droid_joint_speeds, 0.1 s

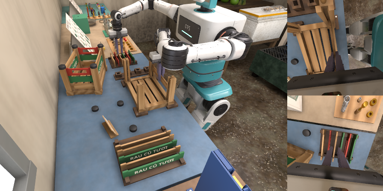R joints 113 76 -120 98 -86 82 -71, 423 -454 89, 0 0 -100, -100 -2 0, 20. L joints 95 10 -96 120 91 -83 21, 273 -13 96, 0 -1 -100, -100 -2 0, 6. Torso joints 340. Base. Camera 632 771 667, -24 -73 -64, -95 31 -1

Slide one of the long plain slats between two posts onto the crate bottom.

[0.00, 0.00, 0.00, 0.00, 0.00, 0.00, 0.00, 0.84, -0.22, -0.03, -0.26, -0.05, -0.33, 0.15, 0.02, 1.00, 0.001, 0.000, 0.000, 0.00]
